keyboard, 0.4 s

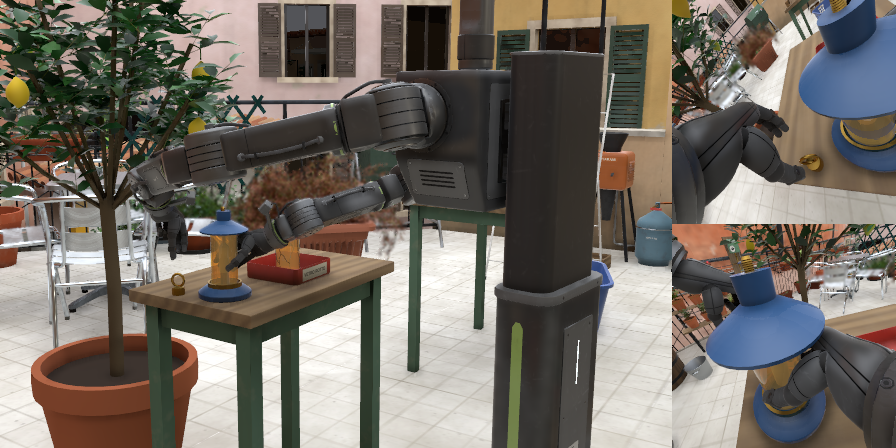R -241 376 1590, -68 63 -37, -48 0 88, 52, tips 13 7 105, 18 71 105, 4 72 105, -10 70 102, -24 69 92. L -345 350 1603, 5 100 3, -5 3 -100, 52, tips 12 -7 105, 20 -72 106, 5 -72 105, -8 -33 56, -18 -33 50. Base. Camera 448, 0 18 98, 100 0 0

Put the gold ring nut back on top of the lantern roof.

R> x15 L> f20 k1 e2 j1
